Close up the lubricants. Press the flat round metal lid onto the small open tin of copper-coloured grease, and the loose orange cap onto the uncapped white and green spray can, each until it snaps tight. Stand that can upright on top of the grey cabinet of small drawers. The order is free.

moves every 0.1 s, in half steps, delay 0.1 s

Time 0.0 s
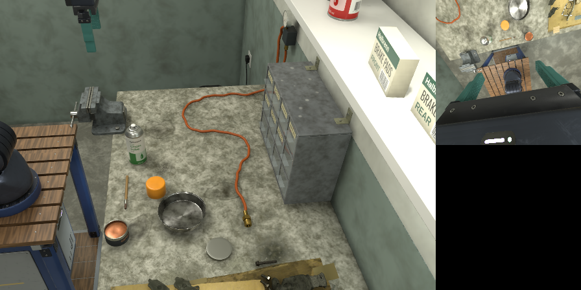C541 R428614478500600500513500401110e304570472

hold
R509510495
R522528485500502500500
R543554471500504500500
R560576461500504500500
R571590453500506500500
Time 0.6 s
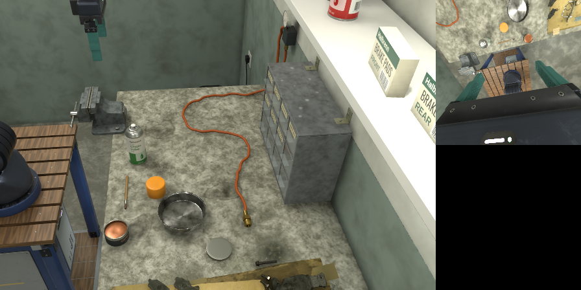C541 R433620475500600500511500401110e307569473

R577596450500506500500
R578598448500506500500
R578598446500506500500
R578598448500506498500
R578598446500506498500
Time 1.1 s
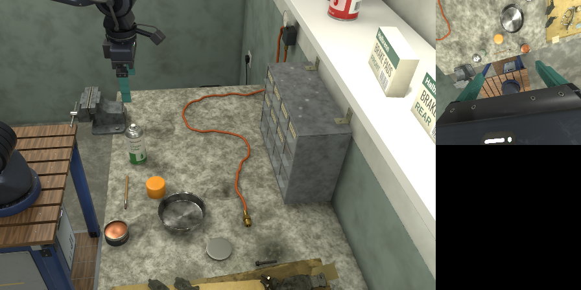C541 R450641463499600500507501400110e324567474

R578598448500506498500
R578598446498506500500
R578598448498506500500
R579598450500506498500
R578598448500506498500
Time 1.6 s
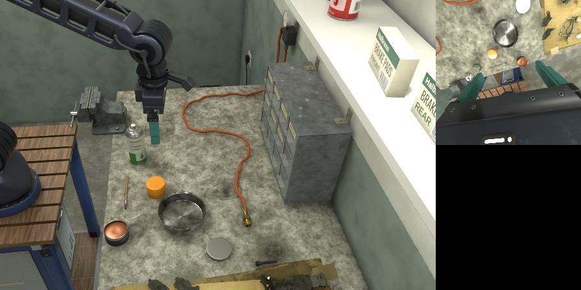C541 R467663452499600500502500400110e348567474

R578598448500506498500
R578598448500506500500
R578598448500506500500
R578598448500506500500
R578598448500506498500
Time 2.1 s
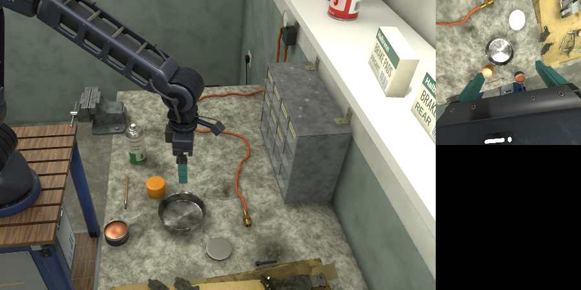C541 R485685440499600500498500400110e374572472

R578598448500508498500
R578598448
R573604453498508500500
R565608454498508498500
R552618465
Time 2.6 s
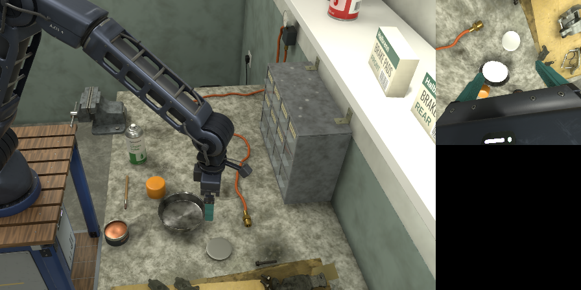C541 R502708429499600500492500400110e400583467

R535624476500506498500
R521626487500506500500
R507620493500506500500
R502600500
R500570500500502498500
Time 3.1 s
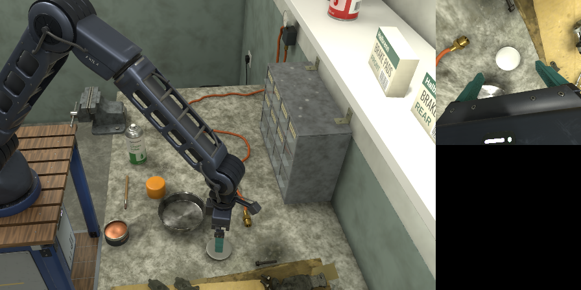C541 R508735425499600500488500401110e418596463

R500538502500502498500
R498518500
hold
R500502500
hold
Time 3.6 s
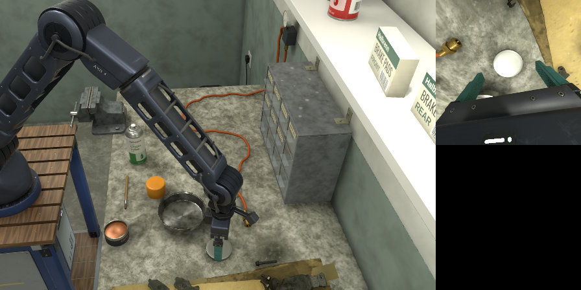C541 R508742425500600500487500401110e423600462

hold
hold
R498516500500500500483
R496534502
R496550502
R496554502
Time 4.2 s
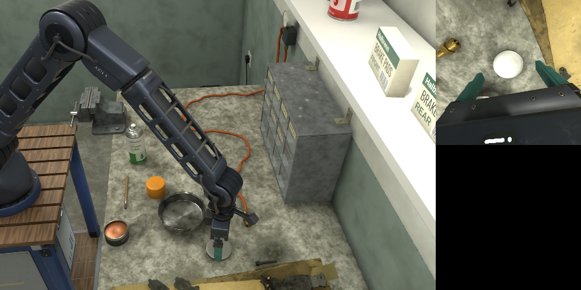C541 R508745425500600500487500401110e424601461

R498546500
R500534500
hold
R500506500
hold
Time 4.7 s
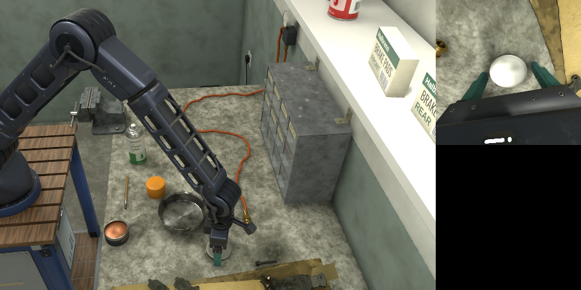C541 R508754425500600500487500401093e428605460

R500500500500500500460
R500498500500500500460
R500498500500500500460
R500498500500500500460
R500500500500500500490
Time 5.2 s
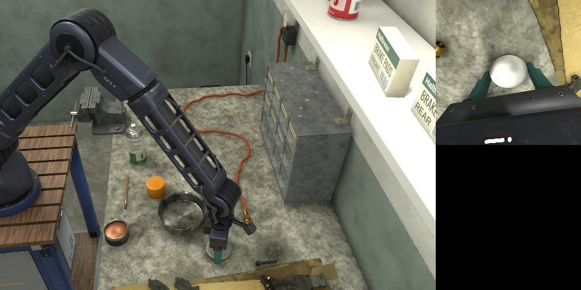C541 R508754425500600500487500401076e428605460

R500500500500500500490
R500488500500500500490
R500464500
R492434501
R480406502
R452404506
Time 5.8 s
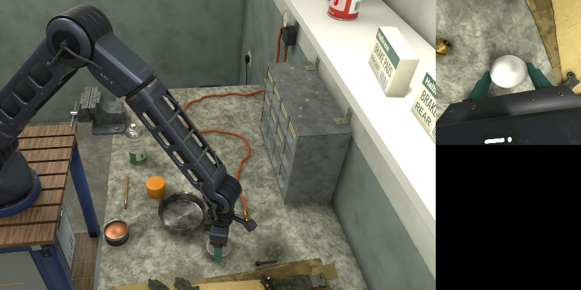C541 R508749425500600500487500401076e425602461

R419422510
R391452515
R377474517
R371488518
R369494518
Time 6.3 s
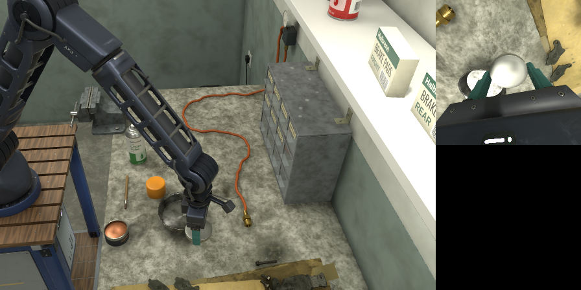C541 R490734427501600500487500401076e407588464

R369494518
R369494516
R369494516
R367494516
R375500517
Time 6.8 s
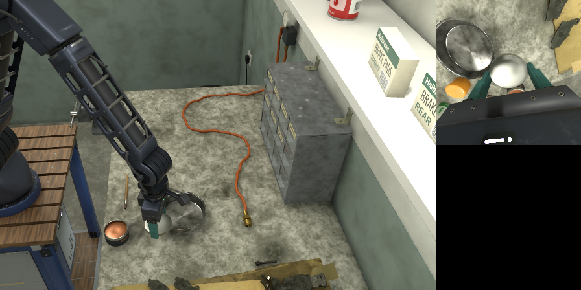C541 R461732431500600500487500401076e388578466

R387508514
R415518512
R450524506
R480524502
R494518501
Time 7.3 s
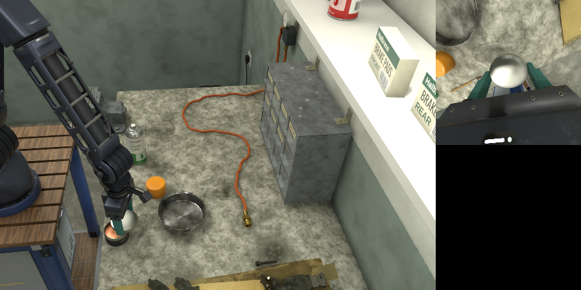C541 R438735434500600500487500401076e375573467

hold
hold
hold
hold
R482512504
R465526506
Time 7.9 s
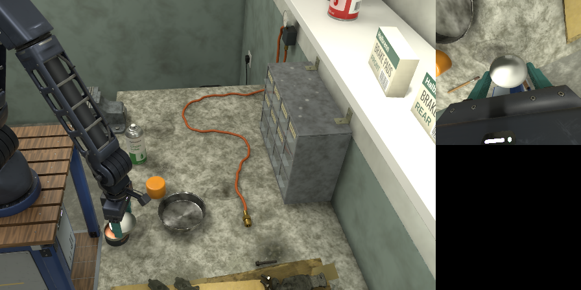C541 R438737434500600500487500401076e377573466

R461538507
R470540506
R484536502
R492528501500500500512
hold
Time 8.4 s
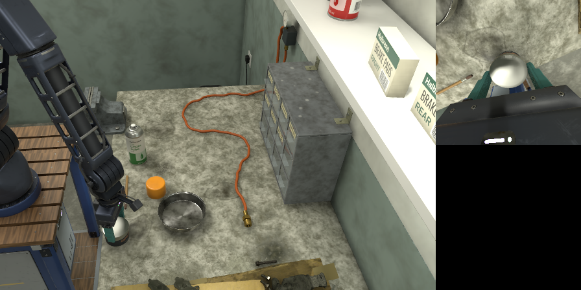C541 R431745435500600500487500401076e380575464

hold
hold
hold
R500490500
R500480500
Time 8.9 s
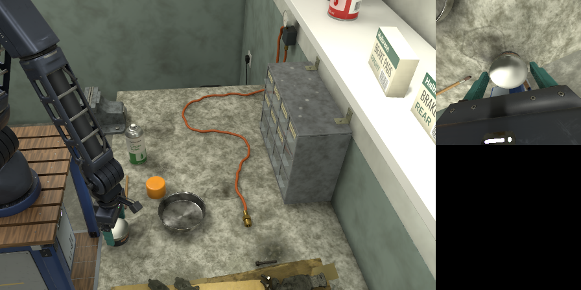C541 R431746435500600500487500401088e382575464

R500476500
R500478500
R498486500
hold
hold
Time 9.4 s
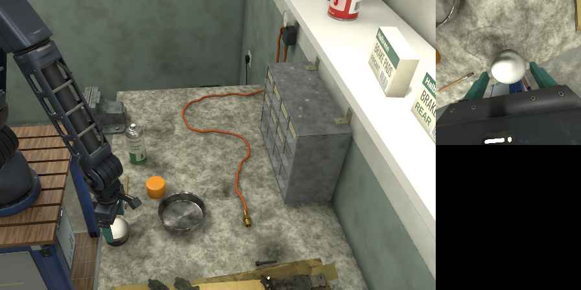C541 R431742435500600500487500401088e378574465

R500500500500500500460
R500500500500500500460
R500500500500500500460
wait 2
R500500500500500500473
hold
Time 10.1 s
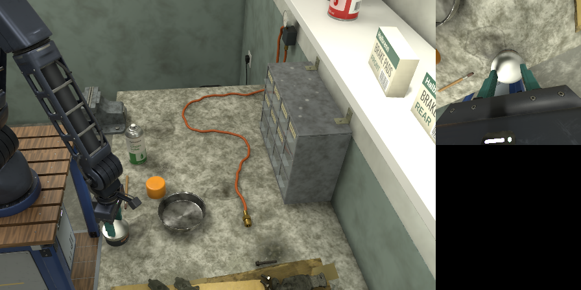C541 R431742435500600500487500401047e378574465

hold
hold
R500506500
R500512500
R500516500
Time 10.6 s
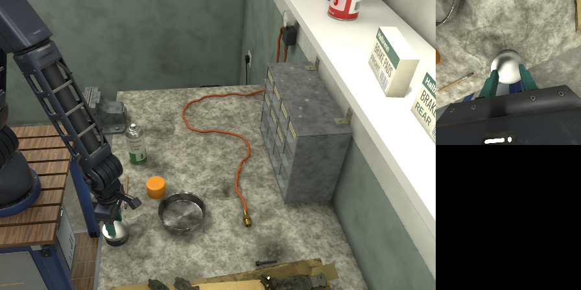C541 R431743435500600500487500401044e378574465

R500516500
R500520500
R500524500
R500524500
hold
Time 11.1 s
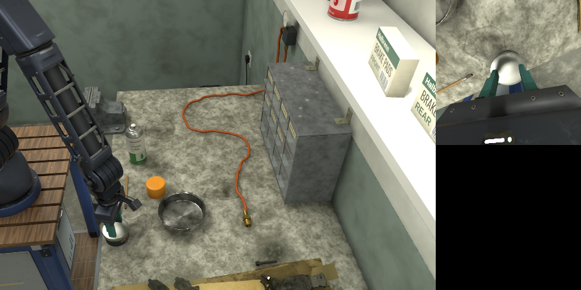C541 R431744435500600500487500401044e380575464

hold
R500502500
R500478502500500500540
R505444511500500500540
R513418525500500500540
R529426553500506500540
R542452580500512500534
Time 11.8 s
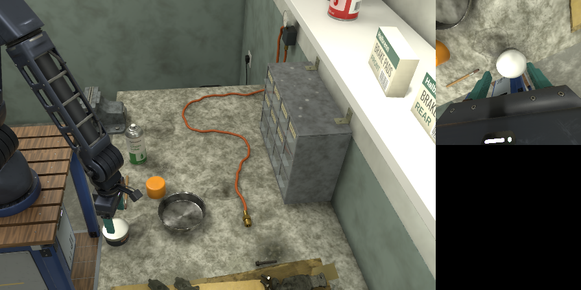C541 R432734438500600500486500401084e372572467

R552478600500518500500
R555490606500518500500
R557494608500516500500
R557496608500516500500
R557496608502516500500
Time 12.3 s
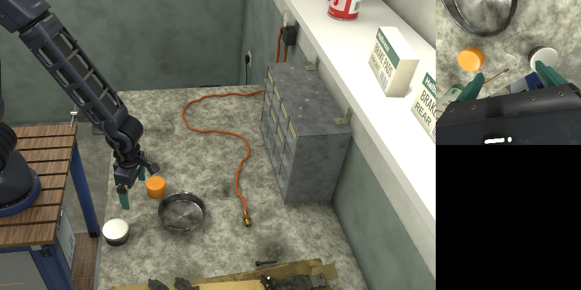C541 R444730460500600499474499403110e369571475

R557498606502516500500
R549514591502514500500
R537532572500514500500
R521538542
R510532519500506500500
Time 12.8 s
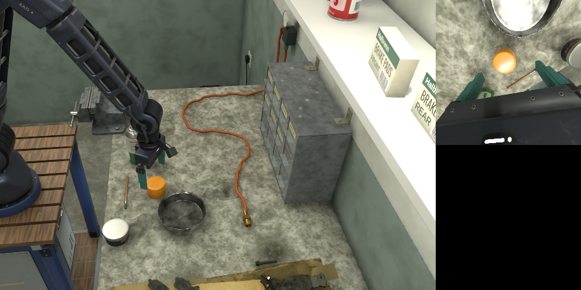C541 R455733480500600500463500407110e378574482

R502520504
hold
R500504500
hold
hold
